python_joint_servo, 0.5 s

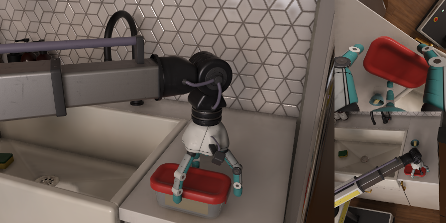R joints -38 139 141 1 -89 -143, 613 451 63, 0 2 -100, -100 -2 0, 130, tips 0 -73 147, 63 37 147, -63 36 147. Torso joints 740. Camera 773 -163 495, -34 86 -39, 93 37 0
arm.servo_j([-0.671, 0.139, 0.141, 0.013, -1.562, -2.488])
arm.gripper.move(0.130)
arm.move_thumb(0.000, -0.073, 0.147)
arm.move_index(0.063, 0.037, 0.147)
arm.move_middle(-0.063, 0.036, 0.147)
torso.move(0.740)

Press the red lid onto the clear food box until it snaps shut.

arm.move_middle(-0.064, 0.036, 0.147)
torso.move(0.764)
